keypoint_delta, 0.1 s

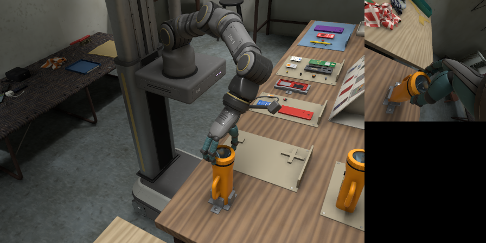R 56 504 548, 1 100 0, -83 0 -56, 56, tips 12 4 104, 20 73 105, 5 73 105. Camera 1460, -5 59 81, 100 8 0

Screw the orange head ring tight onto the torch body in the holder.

R501501500480500525516500477t500499500i500502500m500502500
